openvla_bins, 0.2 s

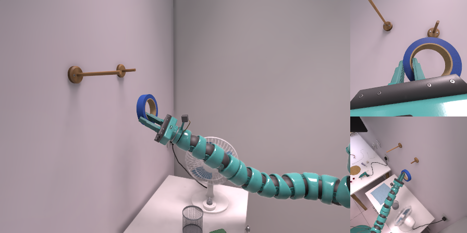R -117 3 829, -87 -48 -11, 27 -65 71, 22. Camera 1508, 0 -97 -25

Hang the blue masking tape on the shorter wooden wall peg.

128 121 130 133 123 134 0
